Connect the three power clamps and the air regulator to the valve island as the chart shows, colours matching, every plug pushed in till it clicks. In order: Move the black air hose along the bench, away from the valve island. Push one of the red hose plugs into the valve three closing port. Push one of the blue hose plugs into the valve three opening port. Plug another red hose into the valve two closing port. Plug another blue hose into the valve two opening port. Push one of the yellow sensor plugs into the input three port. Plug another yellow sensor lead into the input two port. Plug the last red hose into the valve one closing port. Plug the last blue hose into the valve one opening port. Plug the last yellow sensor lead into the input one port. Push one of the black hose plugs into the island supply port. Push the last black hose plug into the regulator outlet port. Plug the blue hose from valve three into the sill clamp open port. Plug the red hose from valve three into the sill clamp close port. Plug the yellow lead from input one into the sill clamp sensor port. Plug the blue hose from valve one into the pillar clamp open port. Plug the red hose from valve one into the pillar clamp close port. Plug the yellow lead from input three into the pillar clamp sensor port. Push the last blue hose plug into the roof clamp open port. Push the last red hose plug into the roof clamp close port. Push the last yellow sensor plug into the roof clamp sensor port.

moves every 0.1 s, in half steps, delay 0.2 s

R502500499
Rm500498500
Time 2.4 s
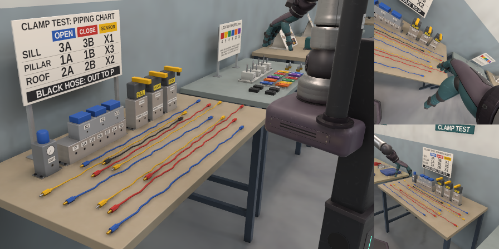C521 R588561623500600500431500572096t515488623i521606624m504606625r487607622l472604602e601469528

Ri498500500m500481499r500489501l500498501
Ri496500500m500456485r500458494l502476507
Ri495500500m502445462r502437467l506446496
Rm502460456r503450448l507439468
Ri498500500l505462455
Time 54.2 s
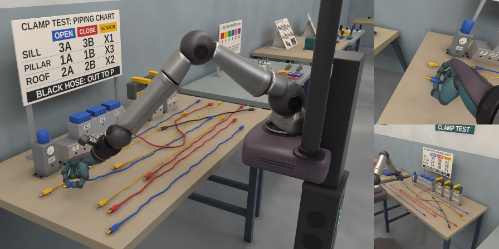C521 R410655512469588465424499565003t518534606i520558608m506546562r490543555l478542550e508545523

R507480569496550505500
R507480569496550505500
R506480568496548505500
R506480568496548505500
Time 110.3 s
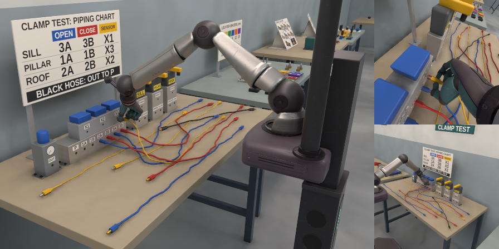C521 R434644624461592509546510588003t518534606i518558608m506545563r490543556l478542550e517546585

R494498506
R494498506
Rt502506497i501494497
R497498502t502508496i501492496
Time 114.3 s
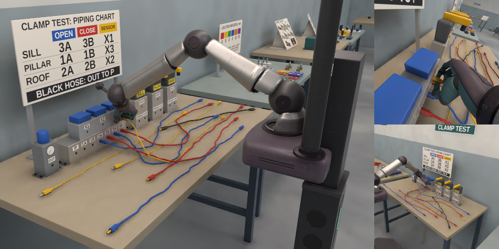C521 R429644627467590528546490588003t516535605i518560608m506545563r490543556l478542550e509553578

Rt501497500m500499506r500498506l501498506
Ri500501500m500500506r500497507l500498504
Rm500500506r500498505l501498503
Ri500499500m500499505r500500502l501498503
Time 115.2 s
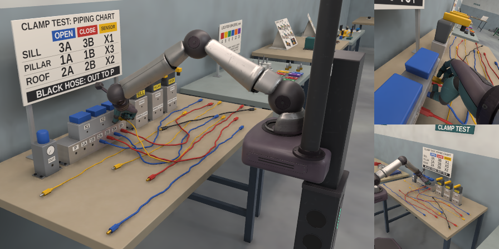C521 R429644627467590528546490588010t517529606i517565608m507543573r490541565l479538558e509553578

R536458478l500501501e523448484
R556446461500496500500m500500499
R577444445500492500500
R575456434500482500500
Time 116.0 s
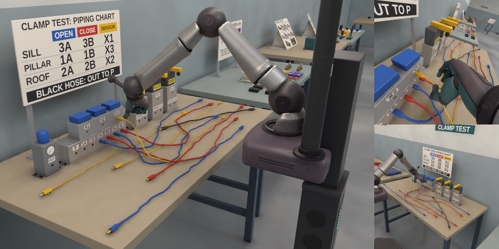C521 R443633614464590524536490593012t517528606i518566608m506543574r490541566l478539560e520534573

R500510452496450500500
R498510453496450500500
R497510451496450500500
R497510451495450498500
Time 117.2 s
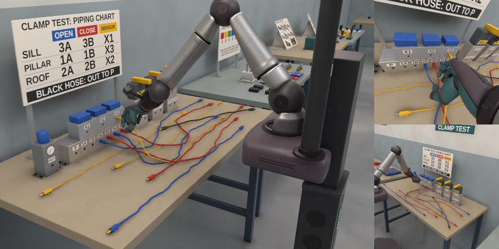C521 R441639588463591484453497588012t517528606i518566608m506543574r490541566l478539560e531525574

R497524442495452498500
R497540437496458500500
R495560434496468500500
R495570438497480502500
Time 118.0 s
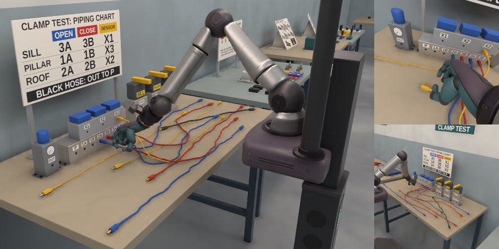C521 R439652570473591468423500564012t517528606i518566608m506543574r490541566l478539560e528536588

hold
hold
hold
hold
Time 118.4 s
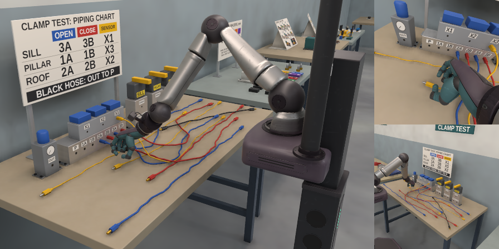C521 R439657566473591467423500564012t517528606i518566608m506543574r490541566l478539560e525542590

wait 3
R503504498
R502512496500498500500
R500526491
R497536490500496500500
R496542489
R495540491
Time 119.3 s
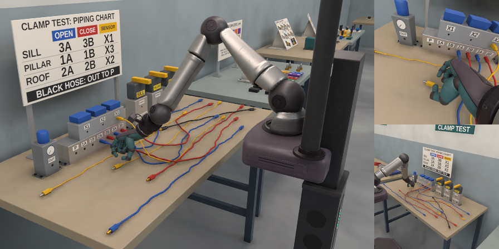C521 R439659566473591467423500563012t517528606i518566608m506543574r490541566l478539560e524543591

R496532493
R500522496
R501510497
R502504499
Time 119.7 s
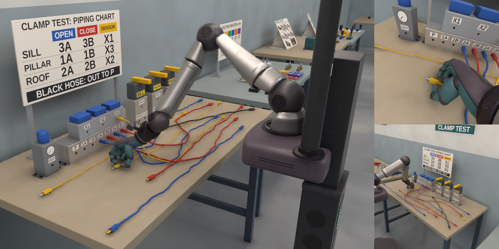C521 R438665564474591467422500562012t517528606i518566608m506543574r490541566l478539560e520550593

hold
Rt500499501m500501500
hold
hold
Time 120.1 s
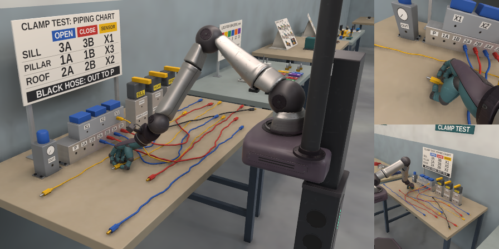C521 R437667564474591467422500562012t517528606i518566608m506543574r490541566l478539560e520551593

Rt500504501i500495500
hold
Rt500504500
Ri501495500
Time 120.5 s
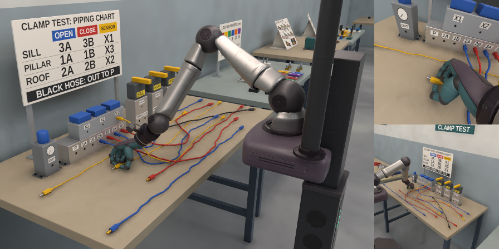C521 R437667564474591467422500562011t517528606i518566608m506544574r490541566l478539560e520551593

Rt500502500i501495500
Rt500499500
Rt500505498i501495497m500500499r500500499l501500499
Rt501513494i502489493m500500497r500500497l501500497
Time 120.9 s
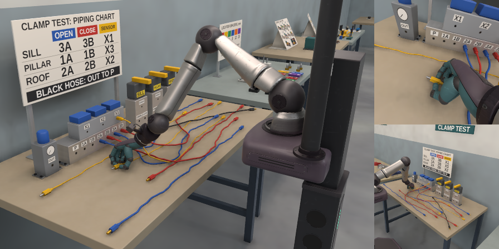C521 R437667564474591467422500562005t518532606i519560608m506544574r490541566l478539560e520551593

Rt502519490i503484489
Ri503485491m500500497r500500497l501500497
Rt502519490i503484492m500500497r500500497l501500498
Rm500500497l500500498
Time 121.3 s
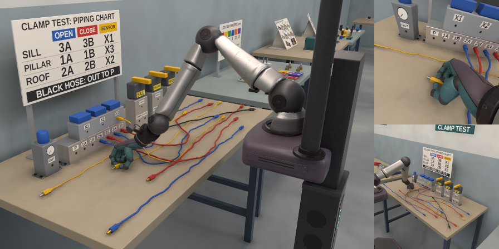C521 R437667563474591467422500562002t518534605i519557606m506544571r490541563l479539557e520551593

Rm500500497r500500497l500500498
Rm500500497l500500498
hold
R503496501t501517490m500500497r500501497l500501498
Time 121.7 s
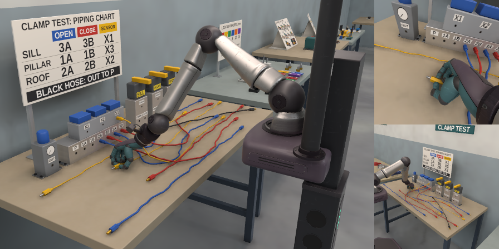C521 R437667563474591467422500562001t518534606i519557607m506544567r490540560l479539554e520551593

R503486501
R501468502498502501500t502516491i503485492m500501498
R501444502496504505500t502513493i502489494m500501498r500501499l500501499
R499430507494512506500t501508496i501493497m500501498r500501499l500501499
R498428513494524506500t501507496i501494497r500501499l500501499
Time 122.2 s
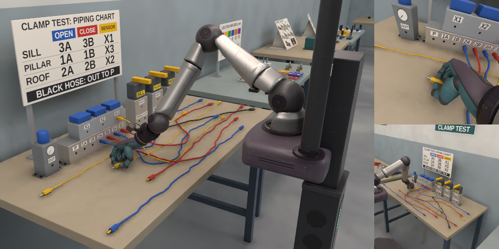C521 R437666564474591467422500562002t517534606i519557607m506544564r490541557l478540552e520550592

R493434520492536507500t501507496r500501499
R491446524491544505500i501494497e507464468
R490456527491548505500e501474469
R490460527493548504500e497478470
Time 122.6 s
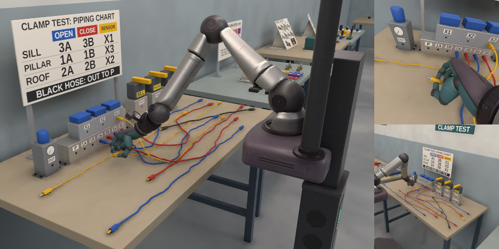C521 R436655565467589467429500571003t518534606i518558607m506545562r490542556l478542551e524541589

R490462527493548504500
R491460526493548504500t501508496i501493497m500500501
R491462526493550504500t501507496
R490462527494550506500
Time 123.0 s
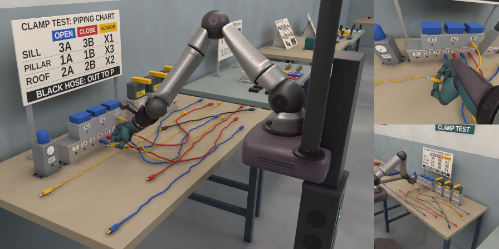C521 R434648570457586473451502587003t518534606i518558607m506545562r490543556l478542551e524537584

R490464527493550504500t502509495i502492497
R492466530493548504500t501507496i501493497
R496470534494548501500i501494497
R500478541495548498500
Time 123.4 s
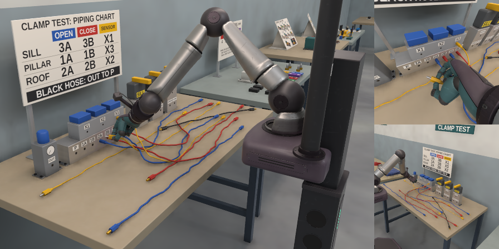C521 R432642574449584482473504596003t517534606i518558607m506545563r490543556l478542551e523535580

R506486547494550494500
R509492552495550491500
R511496556496548489500
R510496559496548489500t502508496i501493498
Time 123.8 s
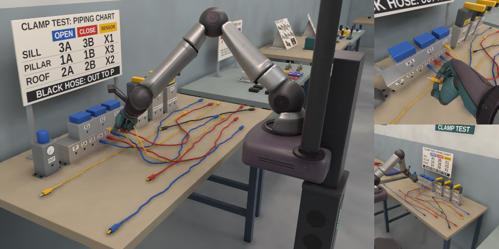C521 R431638580445583494500508600003t517534606i518558607m506545563r490543556l478542551e522535578

R506502559495546487500t502507496i501494498
R496510562494542485500
R485520559494534485500
R476528555492524486500
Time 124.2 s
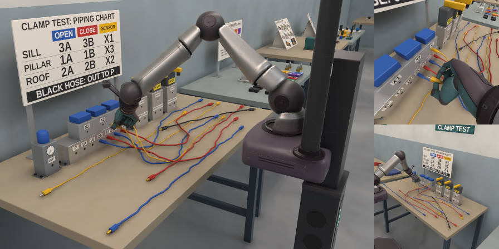C521 R432638590450586506528510595003t518534606i518558608m506545563r490543556l478542551e519539579

R475530544493514488500
R481524531494506490500
R489514520
hold
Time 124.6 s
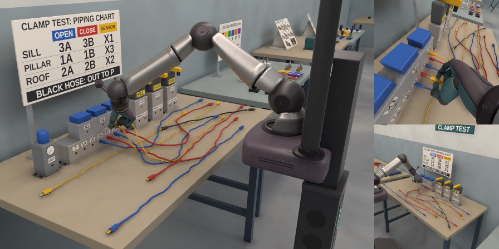C521 R429642600460591511547510588003t518534606i518559608m506545563r490543556l478542551e514548581

hold
hold
hold
hold
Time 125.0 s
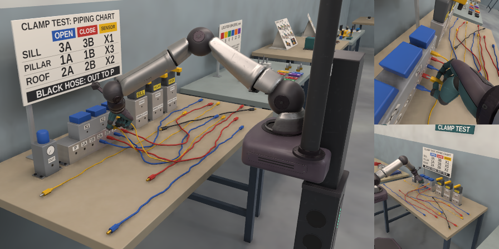C521 R427644602463592510548510587003t518534606i518559608m506545563r490543556l478542551e512551582

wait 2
R497498502499500498500
R491496505
R484496509496498498500
R482496513
R482498513
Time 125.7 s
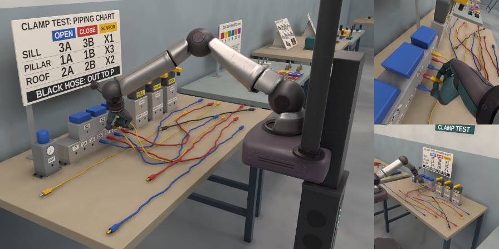C521 R426644603463593510548510587003t518534606i518559608m506545563r490543556l478542551e511552582

R484498512499500498500
R486498508
R490498506
R492498507
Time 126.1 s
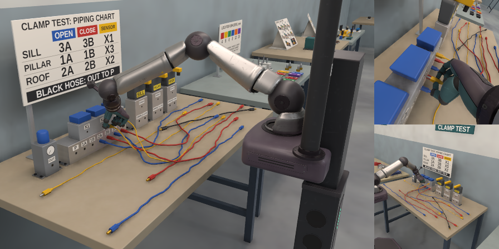C521 R423644605464593508548511587003t518534606i518559608m506545563r490543556l478542551e510555582

R494498506
R496496505i501492496
Rt501509495i502491495
Rt501511495i502489494
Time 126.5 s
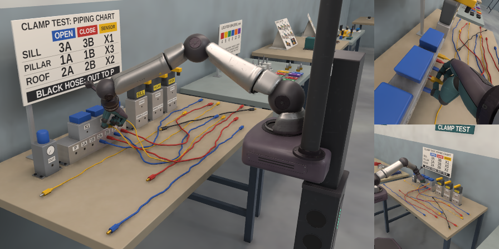C521 R421644605465593508548511587003t518534606i518559608m506545563r490543556l478542551e509557581

Rt502512494i503488494
Rt502514493i503487493
Rt502515492i502485492
Ri498485490
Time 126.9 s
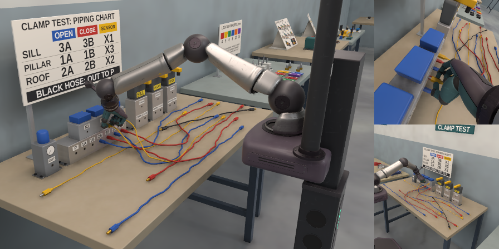C521 R421644606465593508548511587002t518534606i519558607m506545563r490543556l478542551e509557581

Rt503515491
Ri501486491
hold
hold
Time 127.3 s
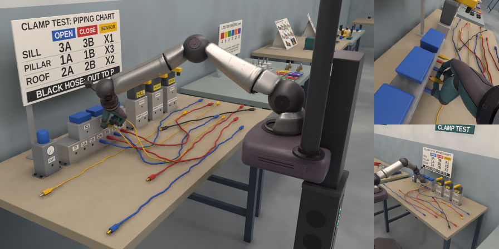C521 R421644606465593508548511587002t518535606i520558607m506545563r490543556l478542551e509557581

hold
R498494501t503520487i502481487
R496494500503500501500t503521486i502480486
R494494501507500501500t504522486i503479486
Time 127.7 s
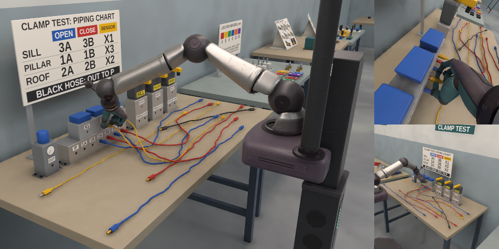C521 R421644606465593508548511587002t519535606i521558608m506545563r490543556l478542551e509557581

R491494505511500499500t504522486
R488494507513500499500
R486494508515500498500
R486494508516500500500
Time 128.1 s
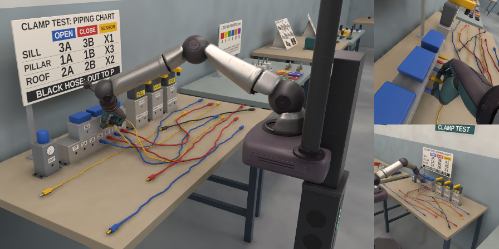C521 R420644606465593511548508587001t518535606i518558607m506545563r490543556l478542551e508558580

R486492508518500499500
R485492506518498499500t504521486i505478485
R485494506518498499500
R485496506516498500500
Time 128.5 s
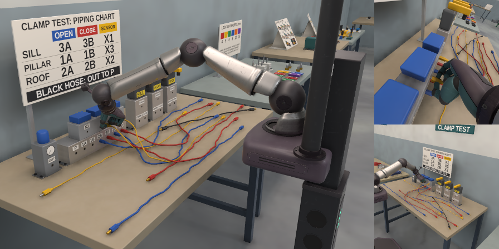C521 R419644607467592520548499587001t516536605i518558608m506545563r490543556l478542551e506560577

R489498504513500499500
hold
R490496503504498500500
hold
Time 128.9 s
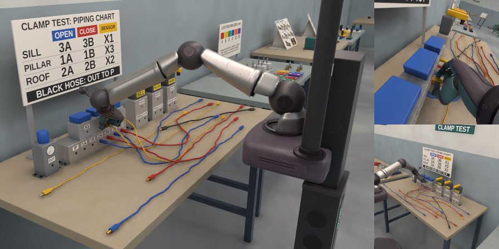C521 R419644607467591527548492587001t516536605i518559608m506545563r490543556l478542551e503562574

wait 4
R495496503500500500500t502511494i502487493
R497496502t501500500i500499500
R498498501t500498500i500502500
R503500501500500500500t501496501i500503500
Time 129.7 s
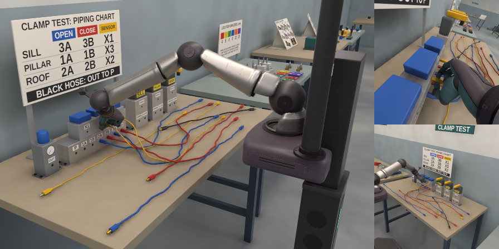C521 R419644607467590528548490587001t516536605i518559608m506545563r490543556l478542551e503562573

Rt501493501i500505499m500499503r500499502l500499501
Rm500499506r500498506l501498505
Rt501497500m500500506r500499505l500499504
Rt501500500m500500506r500499503l501498504
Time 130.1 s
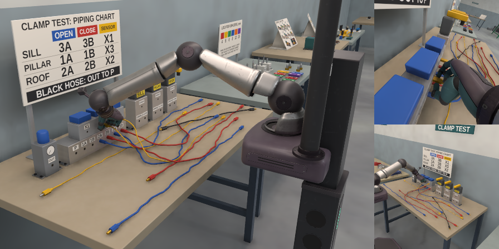C521 R418644607467590528548490587008t516531606i518563608m506545564r490542556l478541551e503562573

Ri500499500m500499505r500500502l501499504
Rm500499504r500500502l501499504
Rm500500502r500500502
Rm500500503r500500502
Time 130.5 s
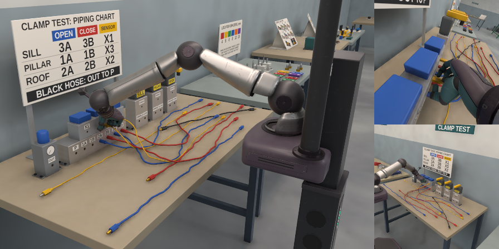C521 R418644607467590528548490587011t517529606i518566608m506544571r490541561l479539556e503562573

Rr500500502
Rr500500502
hold
R504502502m500501502l500500501
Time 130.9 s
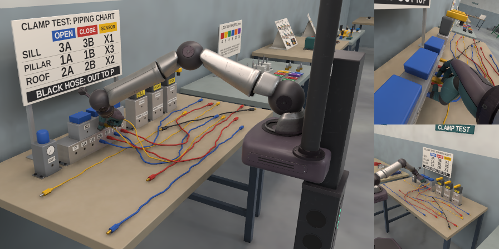C521 R418644607467590528548490587010t517529606i518565608m506543574r490541564l479539559e503562573

Rr500500501
hold
R503500501
hold
hold
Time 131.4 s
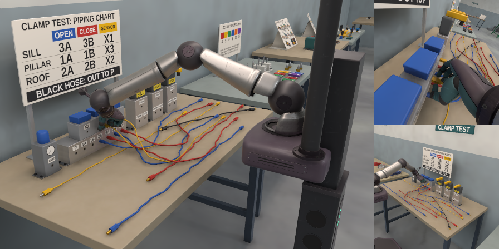C521 R419644607467590528548490587010t517529606i518565608m506544574r490541566l479539560e503562573

R506492499t500498500i499501500
R510482494m500500501
R524468486t500499500
R541454475m500500499
R562448460
R582446446
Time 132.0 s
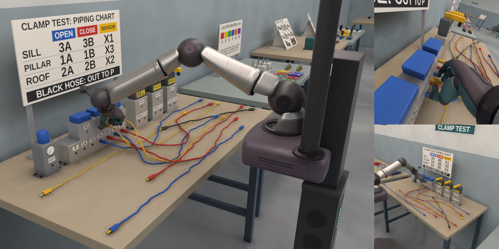C521 R420641606467590528548490587012t517528606i517566608m506544576r490541566l479539560e504559573

R595454432
R602462424
R597472424
R589480429
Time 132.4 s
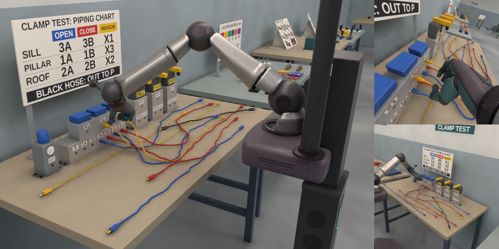C521 R433633597467590528548490587012t517528606i517566608m506544575r490541566l479539560e511546573

R574486440
R559490450
R542492465
R530494476
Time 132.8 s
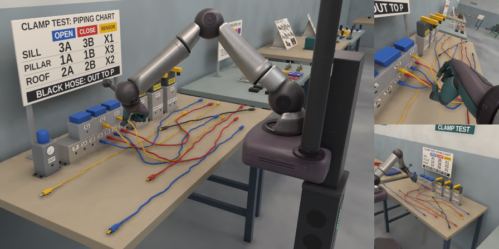C521 R445630587467590528548490587012t517528606i517566608m506544575r490541566l479539560e518535571

hold
R510498494
hold
hold
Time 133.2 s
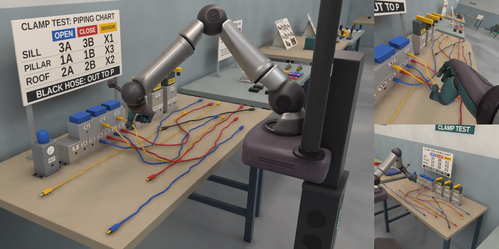C521 R451629582467590528548490587012t517528606i517566608m506544575r490541566l479539560e520532569

hold
B500501500
B500509500
B500523500
B499538501
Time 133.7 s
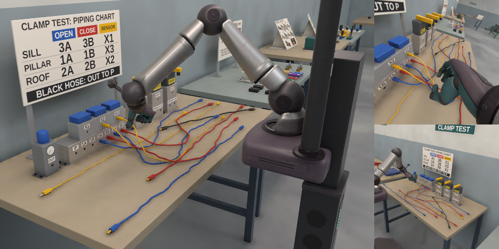C521 R451629581467590528548490587012t517528606i517566608m506544575r490541566l479539560e520532569

B499549501
B499554501
B499553501
B499545501
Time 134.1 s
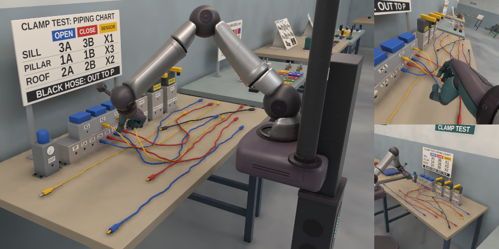C521 R443629567467590528548490587012t517528606i517566608m506544575r490541566l479539560e513532557

B500533501
B500517500
hold
hold
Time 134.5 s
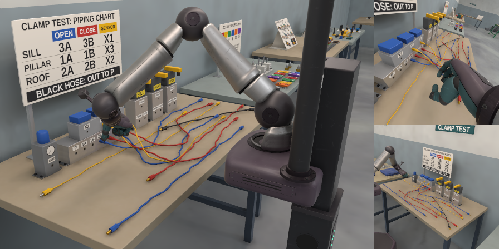C521 R435629551467590528548490587012t517528606i517566608m506544575r490541566l479539560e504532540

hold
hold
hold
hold
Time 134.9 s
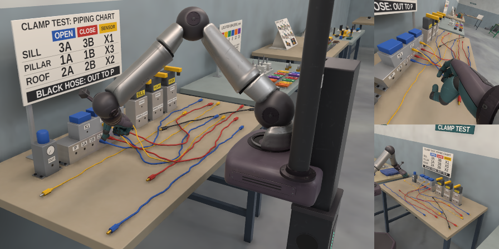C521 R435629552467590528548490587012t517528606i517566608m506544575r490541566l479539560e504532539

hold
R505500502500496500500
R507500501500492500500
R512502500498486501500
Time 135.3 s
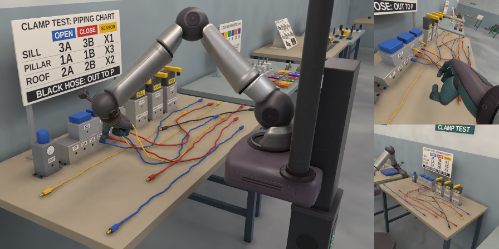C521 R435629551467590528548490587012t517528606i517566608m506544575r490541566l479539560e504532539

R518504499498478501500
R523506501497470499500
R530510499497462499500
R532510500497456499500
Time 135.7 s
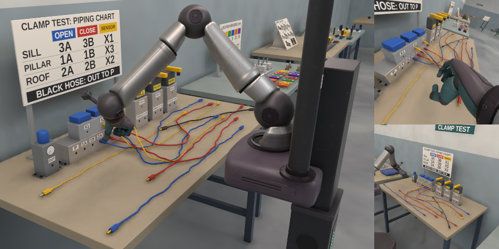C521 R436630551465590526542491590012t517528606i517566608m506544575r490541566l479539560e506530539

R535512501497454499500
R535512501497452499500
R534512499496452500500
R534512499496452500500
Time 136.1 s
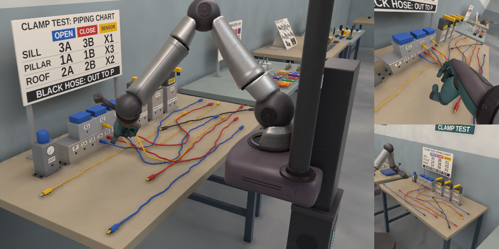C521 R441632550461591514517492598012t517528606i517566608m506544575r490541566l479539560e512525541

R534512499496452500500
R533512502496452497500
R532512500496454497500
R532512500497454499500
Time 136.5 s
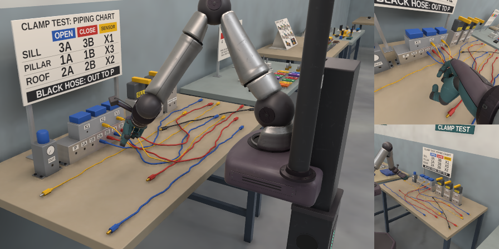C521 R445634550459591501490494599012t517528606i517566608m506544575r490541566l479539560e520520544

R534512499496454500500
R534512499496452500500
R534512499496452500500
R534514499497452499500
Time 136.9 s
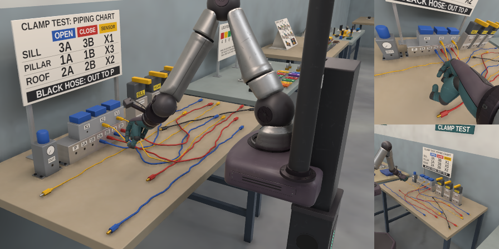C521 R450636549461591489464496593012t517528606i517566608m506544575r490541566l479539560e527518546

R534514499497452499500e548510558
R533514497496452497500e552516565
R533514497495452498500e557524573
R540524498496454500500
